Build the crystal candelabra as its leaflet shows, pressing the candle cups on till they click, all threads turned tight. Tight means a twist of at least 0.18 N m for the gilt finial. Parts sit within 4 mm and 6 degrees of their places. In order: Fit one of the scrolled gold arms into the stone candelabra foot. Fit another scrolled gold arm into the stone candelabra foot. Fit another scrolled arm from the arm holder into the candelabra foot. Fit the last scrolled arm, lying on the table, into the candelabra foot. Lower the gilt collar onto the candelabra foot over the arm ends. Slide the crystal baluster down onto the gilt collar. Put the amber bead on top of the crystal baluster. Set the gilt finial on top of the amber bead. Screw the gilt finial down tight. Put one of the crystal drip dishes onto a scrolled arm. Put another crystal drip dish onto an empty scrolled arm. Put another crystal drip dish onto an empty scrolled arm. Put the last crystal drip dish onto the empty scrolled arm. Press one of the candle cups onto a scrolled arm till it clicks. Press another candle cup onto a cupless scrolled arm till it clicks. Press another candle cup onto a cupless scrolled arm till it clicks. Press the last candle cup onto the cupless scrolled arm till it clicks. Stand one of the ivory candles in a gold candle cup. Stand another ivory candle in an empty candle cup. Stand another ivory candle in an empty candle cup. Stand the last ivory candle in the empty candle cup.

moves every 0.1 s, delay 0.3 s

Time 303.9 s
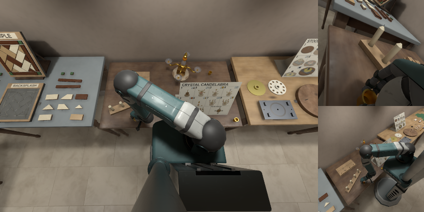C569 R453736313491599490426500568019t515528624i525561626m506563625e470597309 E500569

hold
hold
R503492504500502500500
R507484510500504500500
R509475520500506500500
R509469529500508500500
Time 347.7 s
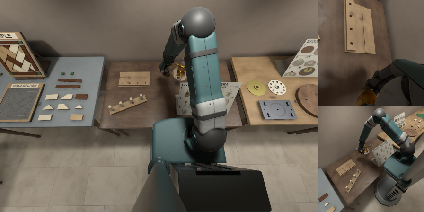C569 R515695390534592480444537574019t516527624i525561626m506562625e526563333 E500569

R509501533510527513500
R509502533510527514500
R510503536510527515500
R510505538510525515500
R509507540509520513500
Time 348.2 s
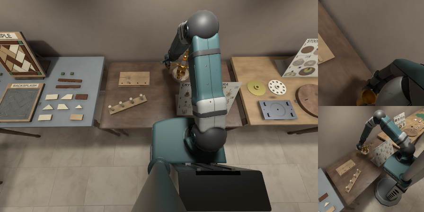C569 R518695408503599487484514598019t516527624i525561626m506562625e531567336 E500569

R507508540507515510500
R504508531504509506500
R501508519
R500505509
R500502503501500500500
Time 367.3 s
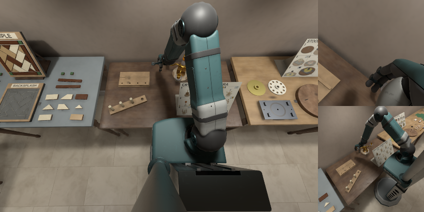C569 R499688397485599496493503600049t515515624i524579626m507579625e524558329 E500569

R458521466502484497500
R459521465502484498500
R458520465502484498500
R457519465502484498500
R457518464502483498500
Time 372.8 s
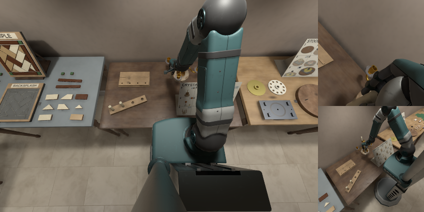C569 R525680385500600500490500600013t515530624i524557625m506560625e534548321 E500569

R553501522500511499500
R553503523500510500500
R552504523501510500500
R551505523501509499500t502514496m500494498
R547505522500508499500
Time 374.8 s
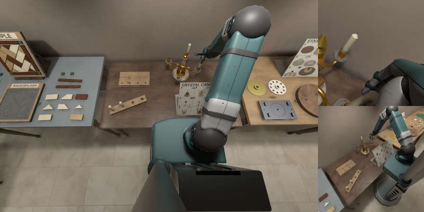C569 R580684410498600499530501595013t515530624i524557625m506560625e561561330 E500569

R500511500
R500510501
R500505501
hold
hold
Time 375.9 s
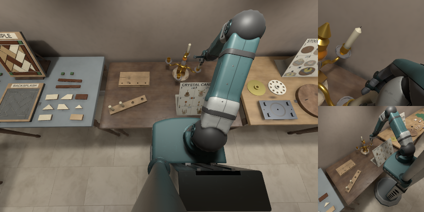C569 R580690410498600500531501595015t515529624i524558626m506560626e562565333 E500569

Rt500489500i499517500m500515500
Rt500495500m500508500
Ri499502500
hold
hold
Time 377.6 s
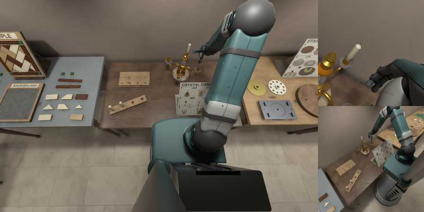C569 R574676409498600500527501596049t515515624i524579625m506579625e556554326 E500569

R448506477500490500500
R448508477500489500500
R448510477500489500500
R448512478500489500500
R448513478500488500500
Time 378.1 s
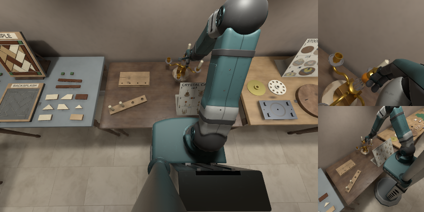C569 R546676397499600500507500600049t515515624i524579625m506579625e545548322 E500569

R448514478500488500500
R448514478500488500500
R448514478500487500500
R448514479500487500500
R448515479500487500500
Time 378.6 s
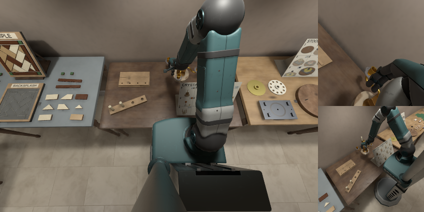C569 R519682385500600500486500599049t515515624i524579625m506579625e533549322 E500569

R448515479500487500500
R448515478500487500500
R449515478500488501500
R449515478500488501500
R449515478500488500500
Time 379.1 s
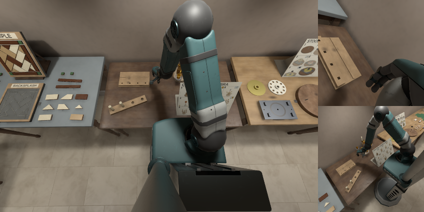C569 R493690374500600500462500592049t515515624i524579625m506579625e518554323 E500569

R449515477500487500500
R449515477500488500500
R449515477500489501500
R450516476500489501500
R451515475500489501500
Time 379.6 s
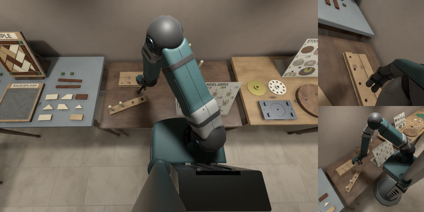C569 R466698363501600500441500581049t515515624i524579625m506579625e501561321 E500569

R451515474500489500500
R453515474500490500500
R458515475500491501500
R467513479500493501500
R477511485500495501500
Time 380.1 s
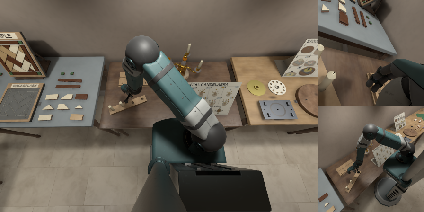C569 R440707352501600500426501567049t515515624i524579625m506579625e486571315 E500569

R488508491500497500500
R495504495
hold
hold
hold
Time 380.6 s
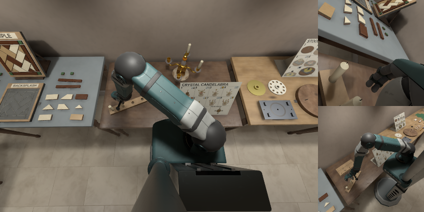C569 R425713343501600500418501558049t515515624i524579625m506579625e477579310 E500569

R501510500t500506500i500495500m500495500
R501520500
R500524500m500495500
R500523500t500505500i500495500m500495500
R501517499m500495500
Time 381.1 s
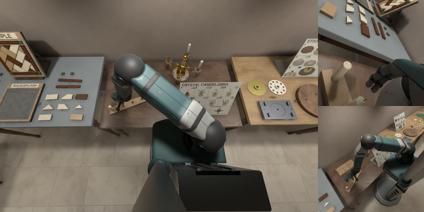C569 R425716342501600500418501558045t515517624i524577625m506577626e476580310 E500569

R501510500t500504500i500495500m500495500
R500504500t500504500i500495500m500495500
Rt500505500m500495500
Rt500505500i500496500m500495500
Rt500505500i500495500m500494500
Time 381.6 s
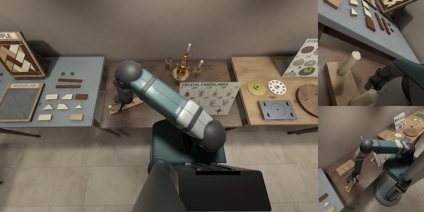C569 R425725342501600500418501558031t515523625i524570625m506569626e474589312 E500569

Rt500505500m500494500
Rt500505500i500495500m500494500
Rt500500499i500495500m500499500
Rt500500499i500495500m500500499
R500497500i500497500
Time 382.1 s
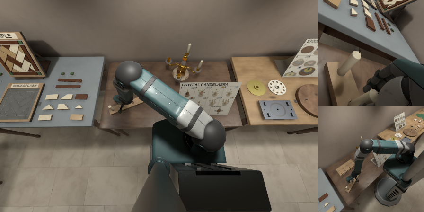C569 R425725342500600500418500558018t515529625i524564625m506562626e474590312 E500569

R500494500t501508499i500499500m500495499
R501488500t501513497i499498498m500493498
R502483501t501511498i499498499m500494499
R504481504500501500500t501511497i499496498m499494497
R509484508500503500500
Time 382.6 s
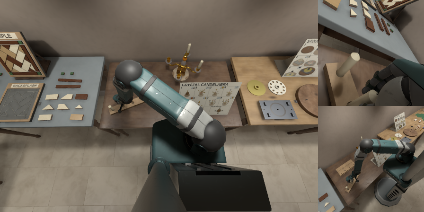C569 R425724342500600500418500558016t515530624i524560626m507561626e474589312 E500569

R517488516500505500500
R525489524500507500500
R531487530500509500500m500494498
R534484534500510500500t500511497
R536481536500510500500
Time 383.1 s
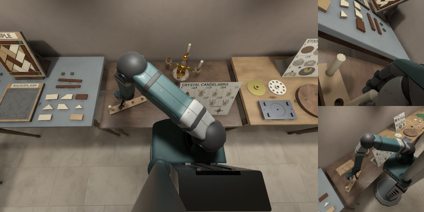C569 R429716346500600500421500561014t516531624i524561625m506560625e478581313 E500569

R537480536500510500500i499495499m500493497
R537479536500510500500t500512497m500492497
R536479535500510499500t500513496i499494498
R536478536500510499500
R536478536500510500500m500492496
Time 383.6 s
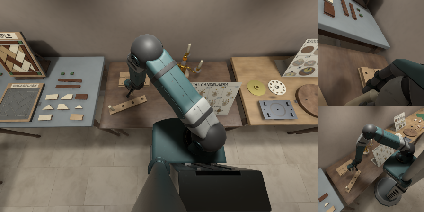C569 R448706365500600500434500575014t516531624i523561625m506561626e490573320 E500569

R536479536500510500500
R537479536500510500500
R538480536500509499500
R538481536501509500500
R537483536501509500500
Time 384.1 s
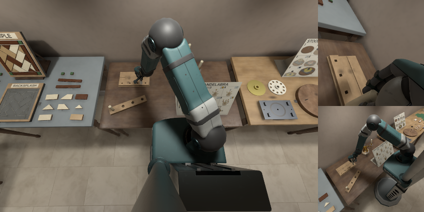C569 R465696381500600500448500585014t515531624i523560625m507560625e504565325 E500569

R538484537500509500500
R539485537500509500500
R540488536500509500500
R540491536500509500500
R540493536500509500500
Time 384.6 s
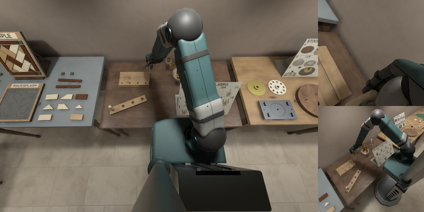C569 R486685402500600500465500594014t515531624i523560625m507560625e516561328 E500569

R541495537500508500500
R542497536500508500500
R539498532501507500500
R534500528501506500500
R526502521501505500500
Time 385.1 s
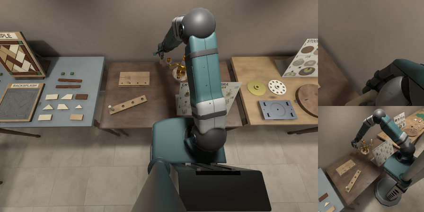C569 R507681421500600499481501598014t515531624i523560625m507560625e527564334 E500569

R517504513500503500500
R509503506
hold
hold
hold
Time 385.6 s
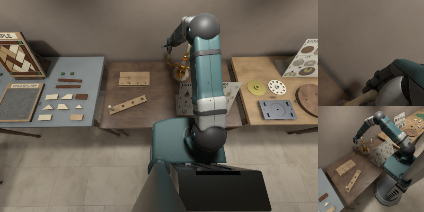C569 R520682432500600499490501600014t515531624i523560625m507560625e534570339 E500569

R500500501500499499500
hold
R499501501499499499500
R499501501499498499500
R499501501499498499500
R499501501499498499500
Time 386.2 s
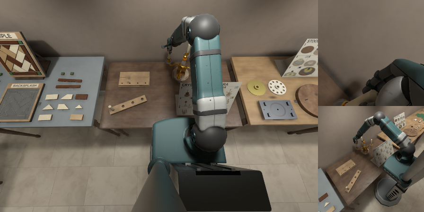C569 R521683433501600500489500599014t515531624i523560625m507560625e534571339 E500569

R499501501499498499500
R499501501499498499500
R499501501499498499500i500496499m499491496
R499501501499498499500
R499501501500498499500
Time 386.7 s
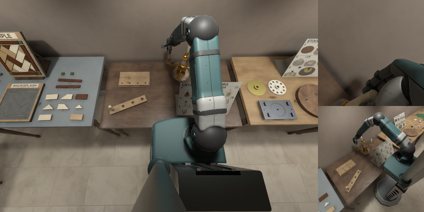C569 R520683433503600498486503599014t515531624i523560625m507560625e534572340 E500569

R499502501500498499500
R500507500
R500511499
R501513499
R500511499
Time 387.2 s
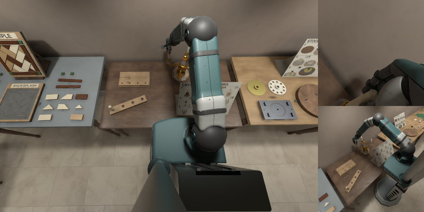C569 R520684434505600497483504598014t515531624i524560625m506560625e533574340 E500569

R500507499
hold
hold
hold
Rt500507498i499498499m500495498
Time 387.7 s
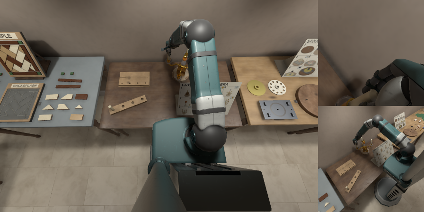C569 R520689433506600497482504598014t515531624i524560625m506560625e533577342 E500569

Rt499500500i500499500m500499500
Rt500498500i500502500m500502500
Rt500496500i500505500m500504500
Rt500490500i500512500m500512500
Rt500484500i500517500m500519499
Rt500488500m500515500
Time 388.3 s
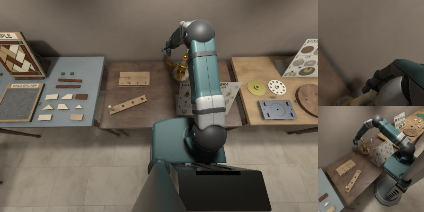C569 R520690433506600497482504598016t515529625i524561625m506561626e533577342 E500569

Rm500508500
Rm500501500
hold
hold
hold
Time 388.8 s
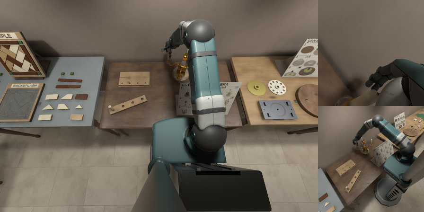C569 R520690433506600497482504598049t515515624i524578625m507579625e533577342 E500569

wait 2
R500495500
R500486500
R500479500
R499475500
R493479500500499500500
R483489500500497500500
R472499495499495500500
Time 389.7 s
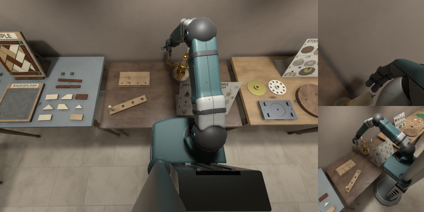C569 R520685433506600497482504598050t515514624i524579625m507579625e533574340 E500569

R463503488500494500500
R456503480500493501500
R454503473500493501500
R455504469501493501500
R456505467501492501500
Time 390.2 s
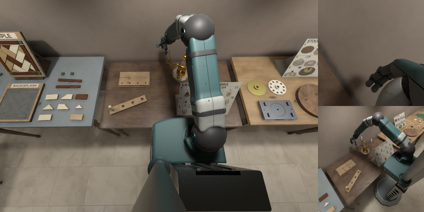C569 R509680431506600497476504597050t515514624i524579625m507579625e529570338 E500569

R457505464500492501500
R458505463500493501500
R459506462500493502500
R460508461500492501500
R461509460500492501500
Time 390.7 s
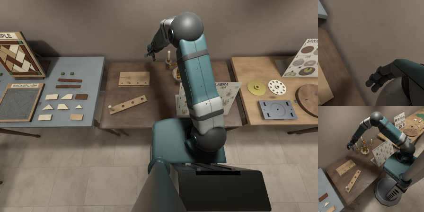C569 R488682417505600499464503593050t515514624i524579625m507579625e518565332 E500569

R462509460500492501500
R462511459500492501500
R462512460500492502500
R463513460500492501500
R463514460500491501500
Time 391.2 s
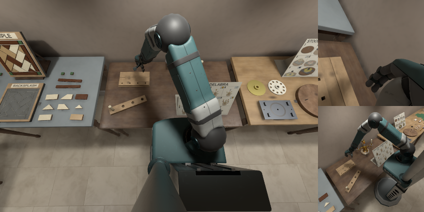C569 R467686397503600500451501587050t515514624i524579625m507579625e508563326 E500569

R463515460500491501500
R463516460500490501500
R463517461500490500500
R462517461500490500500
R462517461500490500500
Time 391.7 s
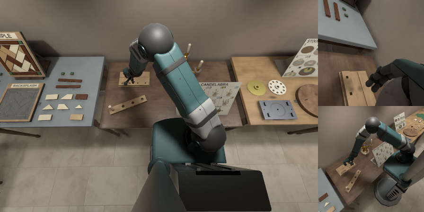C569 R445693374500600500436500577050t515514624i524579625m507579625e496565320 E500569

R463517461500490500500
R462517462500490500500
R462518462500490500500
R464517463500491500500
R467515466500492501500
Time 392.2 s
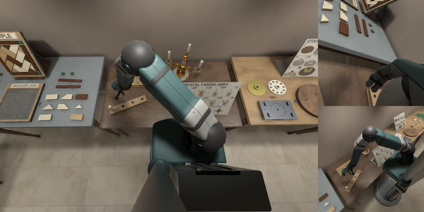C569 R426703354500600500422500563050t515514624i524579625m507579625e483572312 E500569

R473513473500494501500
R481511481500496500500
R489508489500498500500
R495503495
hold
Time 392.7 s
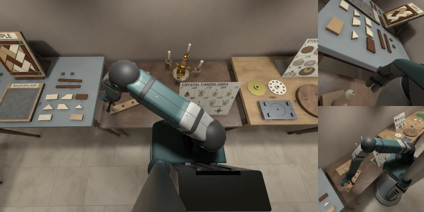C569 R408711337500600500413500550050t515514624i524579625m507579625e472582304 E500569

R500500499500500500500
hold
R500505500t500506500i500495500m500495500
R501515500
R501523500i500495500m500495500
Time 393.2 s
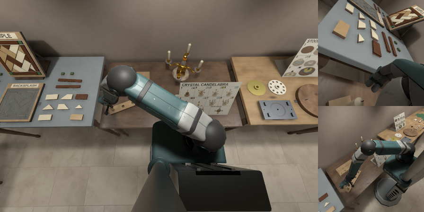C569 R405713334500600500412500548050t515514624i524579625m507579625e470584303 E500569

R500524500t500505500i500495500m500495500
R500520500t500504500i500495500m500495500
R501513500t500504500i500496500m500495500
R501507500t500504500i500496500m500495500
Rt500504500i500496500m500495500
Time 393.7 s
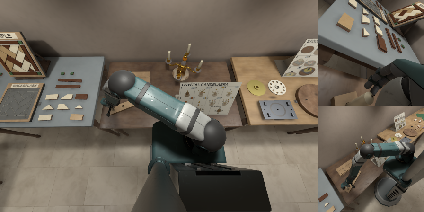C569 R405723334500600500412500548036t515521625i524572625m507572625e469591304 E500569

Rt500505500i500496500m500495500
Rt500505500i500495500m500495500
Rt500505500i500495500m500495500
Rt500505500i500495500m500495500
Rt500505500i500495500m500495500
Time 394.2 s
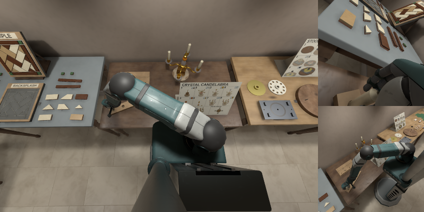C569 R405726334500600500412500548023t515527625i524566625m506565625e468595304 E500569

Rt499500500i500495500m500500499
R500498500t500504499i499499500m500498499
R500496500t500509497i499498499m500496498
R500491500t501513496i499498498m500494498
R500485500t501511497i499496498
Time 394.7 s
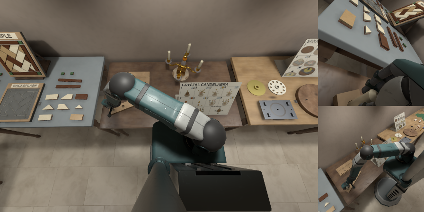C569 R405725334500600500412500548016t515529625i525560626m507561626e468595304 E500569

R503481501
R509483503500501500500i499495499m499494498
R517486507500503500500
R527488512500505500500
R536488516500506500500
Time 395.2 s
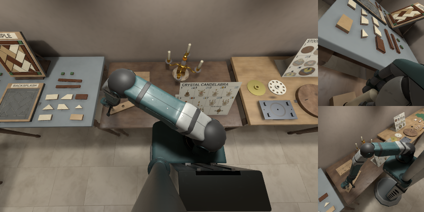C569 R406719335500600500412500548014t516532624i524561625m507561625e469590304 E500569

R543485519500507500500
R546482521500508500500
R546481521500509500500t500511497i499495498m500494498
R546480522500509499500t500512496i499494498m500493497
R546480522500510499500t500514496i499493498
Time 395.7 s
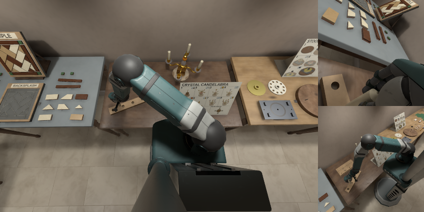C569 R423711342500600500418500557014t516531624i524561625m506561625e476579308 E500569

R547479522500510500500
R547479522500510499500i499494498
R547480523500511499500
R547481523500511499500
R547481523500511500500
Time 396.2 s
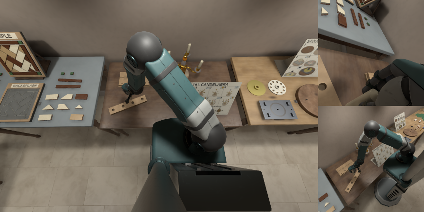C569 R448701352499600500429499571014t515532624i524560625m506560625e489566314 E500569

R548482523500512500500
R549483524500512499500
R549484523500512499500
R549485523500512499500
R550487523500512500500
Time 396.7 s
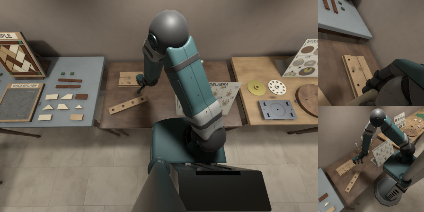C569 R470691362499600500444500583014t515532624i524560625m506560625e505555318 E500569

R551489523500513500500
R551490523500513500500
R552492523500513499500
R552494522500512499500
R552496522500512499500
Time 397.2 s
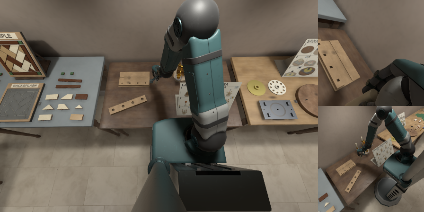C569 R498683375499600500467500594014t515532624i524560625m506560625e520549319 E500569

R552498522500512500500
R551499520500512500500
R547500518501511500500
R539502514501508500500
R528504510500505499500
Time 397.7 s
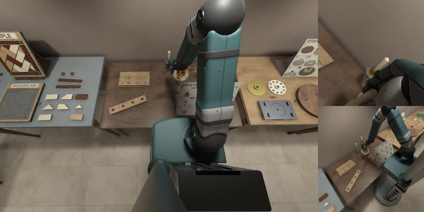C569 R522681385500600500487500599014t515532624i524560625m506560625e534548321 E500569

R516504505500503499500t501511497
R507502502t501509498i499496499m500494498
R503500500
Rm500495498
Rt500510497
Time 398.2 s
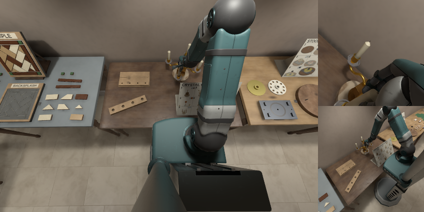C569 R539683391500600500501500600014t515531624i524560625m506560625e542550324 E500569

R500501500
R500502499501500500500
R499502499502500500500
R499502498502499499500
R500503498502499499500
R500503498502500500500
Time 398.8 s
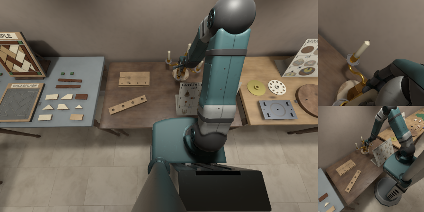C569 R539683391500600501501499600014t516531624i524561625m507560626e542551325 E500569

R500505499502500500500
R500510500
R501513500
R501512500
R501509500
